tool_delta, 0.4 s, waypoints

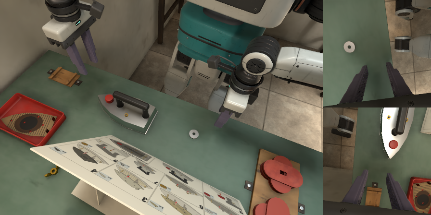R -211 446 421, 0 100 0, -41 0 -91, 45. L 210 527 289, 0 100 0, 41 0 91, 46. Base. Camera 580, 3 86 52, 100 -4 0

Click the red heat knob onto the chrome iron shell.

done
